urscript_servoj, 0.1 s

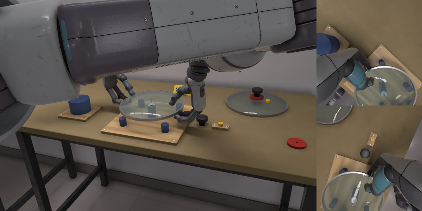R joints -50 116 58 103 104 -55 137, 708 -300 84, 22 79 -57, -16 -55 -82, 29, tips 22 35 153, 30 84 155, 6 85 155. L joints 112 26 -98 82 101 -68 128, 771 -76 85, -22 -79 -57, -15 -55 82, 29, tips 22 -38 152, 30 -86 154, 6 -87 154. Torso joints 433. Camera -171 -568 525, 85 33 -42, 34 -94 -5
servoj([-0.8642, 2.0263, 1.0061, 1.8028, 1.8186, -0.9551, 2.3860]) # right
rq_move(194) # right
set_thumb([0.022, 0.035, 0.153]) # right
set_index([0.030, 0.084, 0.155]) # right
set_middle([0.006, 0.085, 0.155]) # right
servoj([1.9633, 0.4504, -1.7045, 1.4394, 1.7704, -1.1837, 2.2299]) # left
rq_move(193) # left
set_thumb([0.022, -0.038, 0.152]) # left
set_index([0.030, -0.086, 0.154]) # left
set_middle([0.006, -0.087, 0.154]) # left
set_torso([0.433])

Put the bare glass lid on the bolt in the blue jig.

servoj([-0.8647, 2.0325, 0.9976, 1.8036, 1.8053, -0.9548, 2.3981]) # right
rq_move(225) # right
set_thumb([0.024, 0.049, 0.149]) # right
set_index([0.030, 0.071, 0.152]) # right
set_middle([0.007, 0.077, 0.152]) # right
servoj([1.9623, 0.4476, -1.7113, 1.4402, 1.7569, -1.1834, 2.2381]) # left
rq_move(226) # left
set_thumb([0.024, -0.050, 0.148]) # left
set_index([0.030, -0.075, 0.152]) # left
set_middle([0.006, -0.081, 0.152]) # left
